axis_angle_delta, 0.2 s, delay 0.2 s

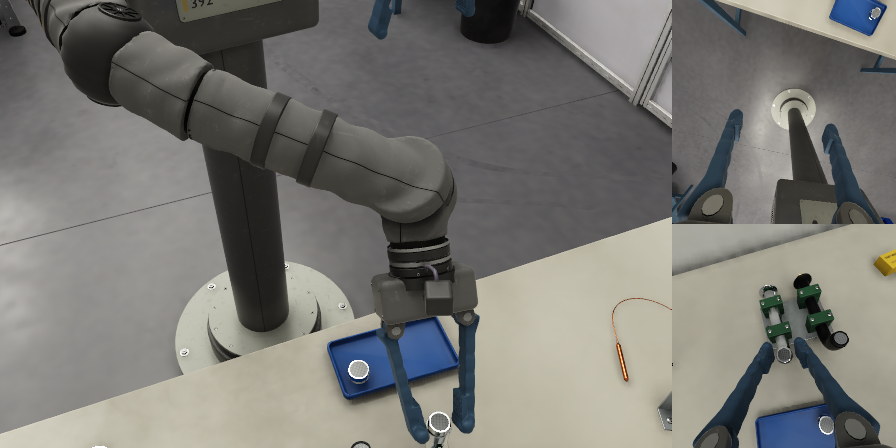R 796 -38 101, 62 -16 -77, -23 -97 1, 33. L 374 182 311, 0 0 -100, 0 -100 0, 124. Camera 1003 -262 698, -62 31 -72, 45 89 0

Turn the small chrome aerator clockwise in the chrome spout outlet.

right position: -0.2 0.1 0.2; rotation: 0.02 0.01 1.00 42.6
left position: 0.0 0.0 0.0; rotation: 0.93 0.38 -0.04 0.1
